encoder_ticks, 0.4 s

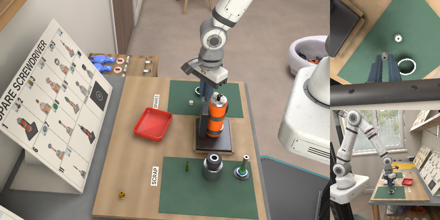R joints -24 23 131 0 26 -43, 414 158 52, 0 0 -100, 92 -39 0, 10. Torso joints 450. Camera 201 911 734, 31 -65 -70, -90 -43 1
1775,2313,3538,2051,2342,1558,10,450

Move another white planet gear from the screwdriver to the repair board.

1776,2347,3543,2050,2301,1558,0,450
